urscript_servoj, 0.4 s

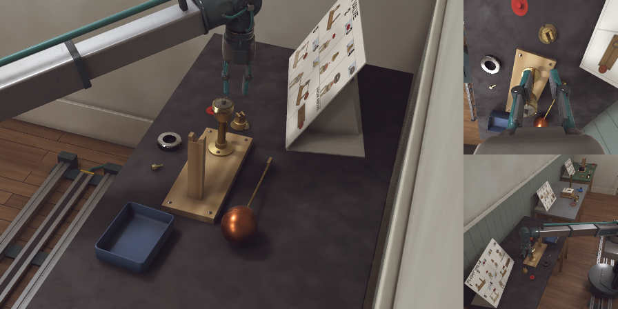R joints -42 103 244 247 0 -103 -69, 736 625 146, 0 0 -100, 93 36 0, 29. Torso joints 488. Camera 1102 -753 1092, -20 75 -63, 95 30 5
servoj([-0.7392, 1.7994, 0.244, 0.247, -0.0011, -1.7955, -1.1992])
rq_move(177)
set_torso([0.488])

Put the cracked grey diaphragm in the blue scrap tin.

servoj([-0.6856, 1.8599, 0.227, 0.230, 0.0009, -1.8580, -0.9298])
